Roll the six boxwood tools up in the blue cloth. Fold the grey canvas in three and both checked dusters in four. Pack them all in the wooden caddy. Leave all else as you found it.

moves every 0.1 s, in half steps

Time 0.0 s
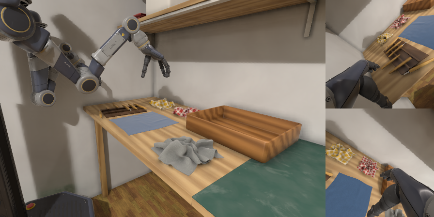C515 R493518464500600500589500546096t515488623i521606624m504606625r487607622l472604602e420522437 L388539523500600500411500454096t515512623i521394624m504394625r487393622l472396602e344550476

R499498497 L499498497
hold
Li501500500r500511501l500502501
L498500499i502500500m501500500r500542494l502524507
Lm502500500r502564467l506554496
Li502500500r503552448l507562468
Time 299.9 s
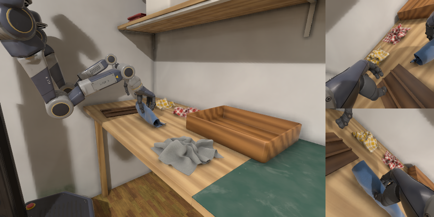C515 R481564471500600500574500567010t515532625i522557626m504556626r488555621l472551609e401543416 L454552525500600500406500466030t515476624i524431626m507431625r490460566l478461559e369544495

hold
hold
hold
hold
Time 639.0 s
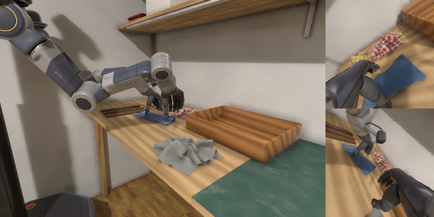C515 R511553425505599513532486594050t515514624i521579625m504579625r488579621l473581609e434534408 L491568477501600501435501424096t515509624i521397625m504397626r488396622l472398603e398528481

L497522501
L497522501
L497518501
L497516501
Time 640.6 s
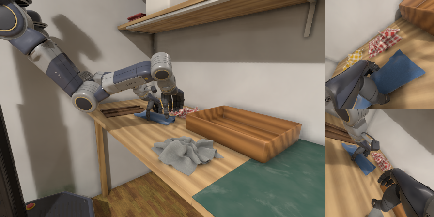C515 R511553425505599513532486594050t515514624i521579625m504579625r488579621l473581609e434534408 L491575477501600501435501424075t515497625i521407626m504407625r488406622l472405607e398528481

Lt499504500
L496498500t500502500
L496496498t500501500
L496498498
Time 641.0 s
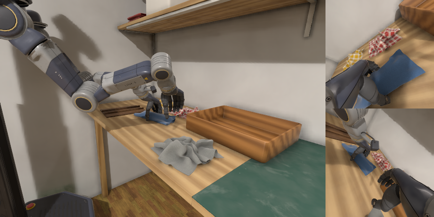C515 R511553425505599513532486594050t515514624i521579625m504579625r488579621l473581609e434534408 L491575477501600501435501424078t515500624i521406625m504407625r488406622l472405607e397529481

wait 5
Lt500499500i500501500r500503500l500503501
L499500502t500495500i500504500m500502500r500507500l500506502
L500500504t500497500i500504500m500504500r500502500l500502501
L500498504t500497500m500502500r500504500l500504501
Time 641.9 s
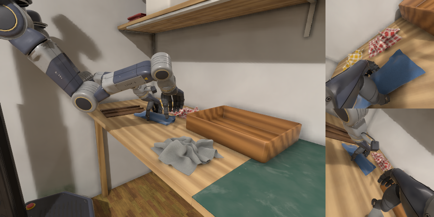C515 R511553425505599513532486594050t515514624i521579625m504579625r488579621l473581609e434534408 L491575477501600501435501424072t515497624i521410625m504409625r488410622l472408608e398528480

L500498504t500492500i500505500m500503500r500504500l500504501
Lr500505500l500505501
Lt500492500i500505500m500503500r500504500l500503500
Lt500492500i500505500m500503500r500504500l500503500
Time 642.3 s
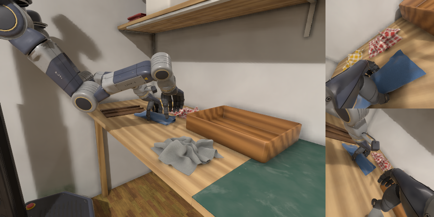C515 R511553425505599513532486594050t515514624i521579625m504579625r488579621l473581609e434534408 L492575477501600501435501424068t515494624i521412625m504411625r488414622l472414609e398528481

Lm500503500
Lt500492500i500506500r500504500l500502500
Lm500502500
hold
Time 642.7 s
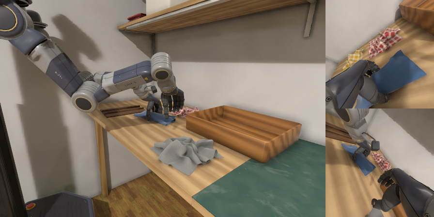C515 R511553425505599513532486594050t515514624i521579625m504579625r488579621l473581609e434534408 L492575477501600501435501424066t516494624i521413625m504413625r488415622l472417609e398528481

Lm500502500
Lt500491500r500504499
hold
L497498501499500502500t500492500
L497496501496500503500
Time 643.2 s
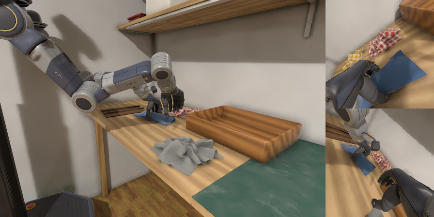C515 R511553425505599513532486594050t515514624i521579625m504579625r488579621l473581609e434534408 L492575477500600501435501424066t516494624i521413625m504414625r488416621l472417609e398528481

L499496502493500505500r500503500
L499496502493500505500
L499494502493500505500
L500494504490500506500r500503500l500501500
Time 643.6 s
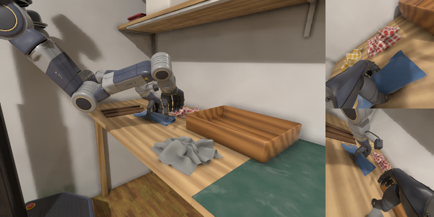C515 R511553425505599513532486594050t515514624i521579625m504579625r488579621l473581609e434534408 L492574477496600496435495424065t516494624i521414625m504414625r487417621l472417609e400526481

L500496504490500506500
L500496504492500507500m500501500r500503500
L500496504492500507500
L500496504492500507500m500501500l500501500
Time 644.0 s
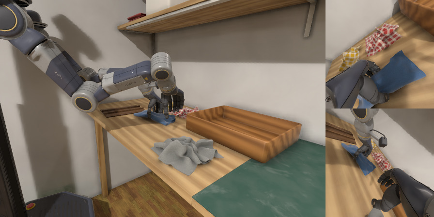C515 R511553425505599513532486594050t515514624i521579625m504579625r488579621l473581609e434534408 L492573478491599490435487425063t516493624i521415625m504415625r487418621l472418609e402524481

L502496505493500505500t499492500i500504500
L502498505493500505500m500501500r500502500
L502498505494500504500
L502498505494500504500m500501500r500503500
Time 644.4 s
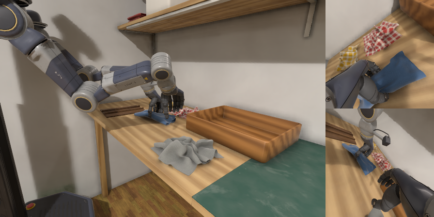C515 R511553425505599513532486594050t515514624i521579625m504579625r488579621l473581609e434534408 L493573479486598484436479426059t515491624i521417625m504416625r487419622l472419609e404521481

Lt500493500i500504500m500502500r500503500l500502500
L500498504499500502500t500495500i500504500m500503500r500503500l500503500
L498498504499500502500t500496500i500504500m500504500r500504500l500504500
Lt500496499i500504500l500503500
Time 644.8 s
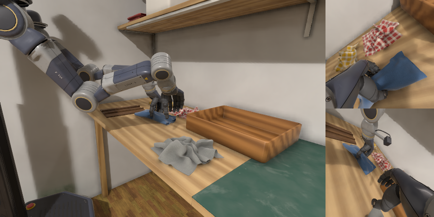C515 R511553425505599513532486594050t515514624i521579625m504579625r488579621l473581609e434534408 L493573480484597482437476426048t515483625i521421625m504419625r487423622l472422609e406519481

Lt500496499i500504500m500503500r500504500l500503500
Lt500496500i500504500m500503500l500503500
Lt500496500r500503500
Lt500497500i500503500m500502500r500503500l500502500
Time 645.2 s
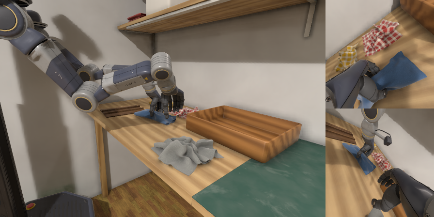C515 R511553425505599513532486594050t515514624i521579625m504579625r488579621l473581609e434534408 L493573480484597482437476426043t515482624i521423625m504423625r487426622l472425609e406519481

Li500503500m500502500r500503500l500502500
Lt500498500
Lr500502500l500502500
Li500502500m500501500r500502500l500502500
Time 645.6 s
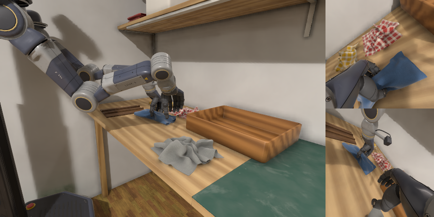C515 R511553425505599513532486594050t515514624i521579625m504579625r488579621l473581609e434534408 L493573480484597482437476426040t515480624i521425625m504425625r487429622l472427609e406519481

Lr500502500
Lr500502500
Lm500501500l500501500
hold
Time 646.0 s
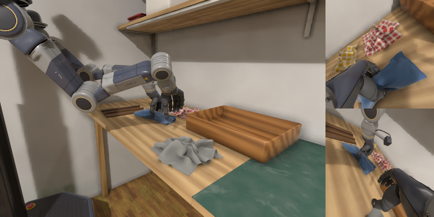C515 R511553425505599513532486594050t515514624i521579625m504579625r488579621l473581609e434534408 L493573480484597482437476426040t515480624i521426625m504426625r487431622l472429609e406519481

hold
Lr500501500
Li500501500
hold
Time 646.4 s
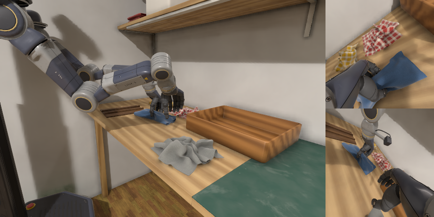C515 R511553425505599513532486594050t515514624i521579625m504579625r488579621l473581609e434534408 L493573480484597482437476426039t515480624i521426625m504426625r487431622l472429609e406519481

Ll501501500
hold
hold
hold
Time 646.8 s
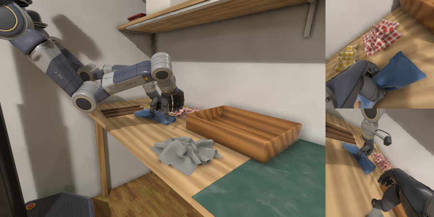C515 R511553425505599513532486594050t515514624i521579625m504579625r488579621l473581609e434534408 L493573480484597482437476426039t515480624i521426625m504426625r487432622l473430609e406519481

hold
hold
hold
hold
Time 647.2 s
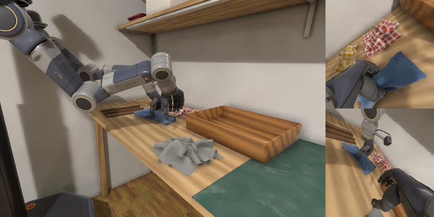C515 R511553425505599513532486594050t515514624i521579625m504579625r488579621l473581609e434534408 L493573480484597482437476426039t515480624i521426625m504426625r487432622l473430609e406519481

hold
hold
hold
hold
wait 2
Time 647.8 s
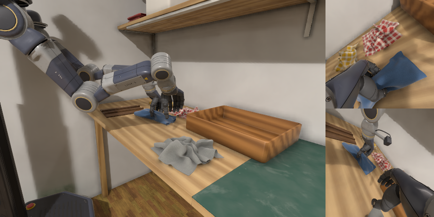C515 R511553425505599513532486594050t515514624i521579625m504579625r488579621l473581609e434534408 L493573480484597482437476426039t515480624i521426625m504426625r487432622l473430609e406519481

hold
hold
hold
hold
hold
